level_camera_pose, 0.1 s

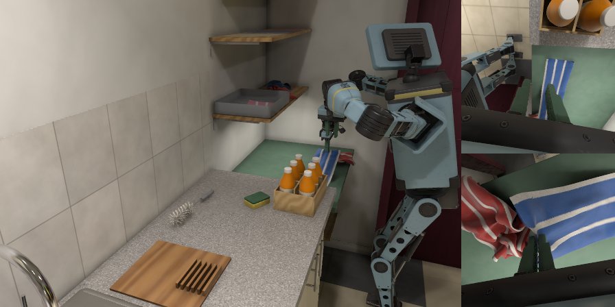R 537 739 1948, 3 100 5, -46 6 -89, 4. L 427 495 1493, 10 98 15, -83 0 56, 26. Base. Camera 1659, -1 36 93, 100 2 0
R634685737503600505454506411004 L607624623510598515417500556026 B500500500

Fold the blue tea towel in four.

R637684742506599511454512412002
